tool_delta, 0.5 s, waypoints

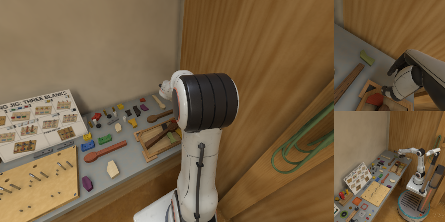R 106 595 660, -4 99 10, 87 -1 49, 22, tips 21 36 177, 22 97 178, 9 61 105, -14 57 94, -31 56 84. Base. Camera 672, 0 66 75, 100 0 0

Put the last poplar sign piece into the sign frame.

R619589536497488512501t500500500i499500500m500500500l500500500 B500500500
